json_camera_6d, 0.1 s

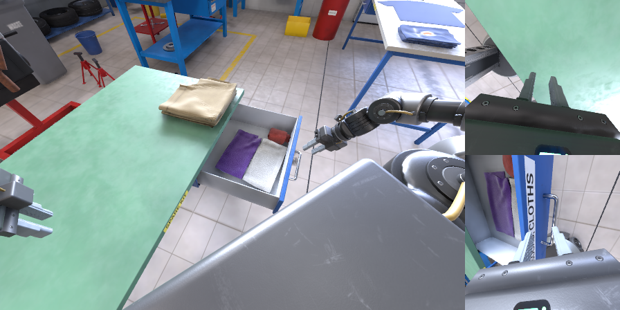R 323 -24 738, -44 40 80, 89 31 34, 39. L -377 135 351, 0 59 81, -50 -70 51, 28. Base. Head -30 54. Camera 1364, 0 -59 -81
{"right": {"position": [0.323, -0.024, 0.738], "rotation": [0.115, -0.861, 0.495, 0.888, 0.313, 0.336], "gripper": 0.039}, "left": {"position": [-0.377, 0.135, 0.351], "rotation": [-0.867, 0.402, -0.293, -0.498, -0.700, 0.511], "gripper": 0.028}, "base": [0.000, 0.000, 0.000], "head": [-0.525, 0.942]}

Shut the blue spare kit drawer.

{"right": {"position": [0.333, -0.005, 0.739], "rotation": [0.235, -0.826, 0.512, 0.828, 0.446, 0.339], "gripper": 0.036}, "left": {"position": [-0.377, 0.135, 0.351], "rotation": [-0.867, 0.402, -0.293, -0.498, -0.701, 0.511], "gripper": 0.028}, "base": [0.000, 0.000, 0.000], "head": [-0.525, 0.942]}
